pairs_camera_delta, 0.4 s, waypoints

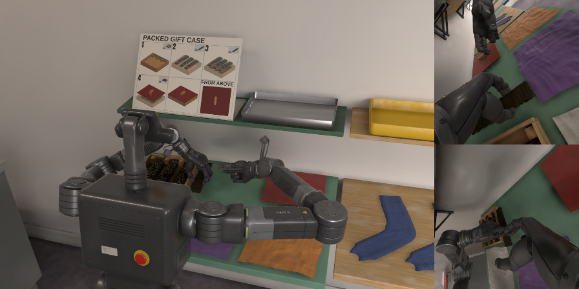R 23 87 1559, -96 2 27, 26 18 95, 63, tips 15 7 124, 24 86 125, 7 86 125, -10 40 66, -21 39 60. L -74 145 1686, 5 87 50, -96 -9 25, 36, tips 15 -21 125, 24 -72 126, 6 -71 125, -10 -43 56, -22 -42 51. Base. Camera 1788, -5 -86 -50

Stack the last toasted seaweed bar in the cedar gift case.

R: position x=+0 y=+0 z=+0 grip=-1 thumb thumb_x=+0 thumb_y=+0 thumb_z=+0 index index_x=+0 index_y=+0 index_z=+1 middle middle_x=+0 middle_y=+0 middle_z=+0 little little_x=+0 little_y=+0 little_z=+0 | L: position x=-19 y=+8 z=-59 rotation rx=-6.7 ry=-4.6 rz=-3.9 grip=-15 thumb thumb_x=+0 thumb_y=-8 thumb_z=-1 index index_x=+0 index_y=+4 index_z=-1 middle middle_x=+0 middle_y=+4 middle_z=-1 ring ring_x=+0 ring_y=+0 ring_z=+0 little little_x=+0 little_y=+0 little_z=+0
